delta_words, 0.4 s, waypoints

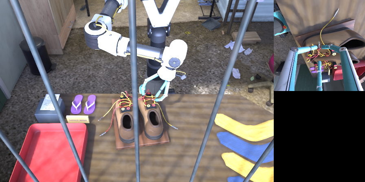R 76 907 827, -30 95 -5, -58 -22 -78, 48, tips 0 -15 200, 14 7 199, -52 30 199. Base. Camera 1835, -1 72 69, 100 2 0

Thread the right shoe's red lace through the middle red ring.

R down 17 tipaway 1 cw 4 tipleft 10 open 1t500500500i500500500m501500500
